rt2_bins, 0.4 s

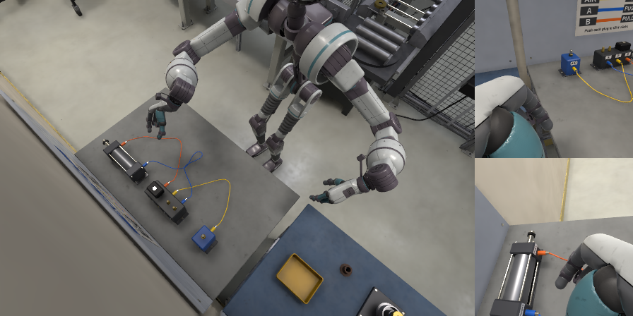R 776 -56 1065, 59 43 -68, 15 -89 -42, 44, tips 21 14 149, 21 103 152, 9 55 92. L 332 575 1035, 8 -50 -86, -99 -15 0, 50, tips 21 -10 153, 22 -106 154, 8 -55 93. Base. Camera 882 644 2110, -29 -33 -90, -81 59 5

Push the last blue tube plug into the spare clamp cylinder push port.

0 108 126 157 129 119 128 108 129 115 129 128 140 128 128 128 128 128 128 128 128 128 128 148 128 128 128 128 128 128 128 128 128 128 128 128
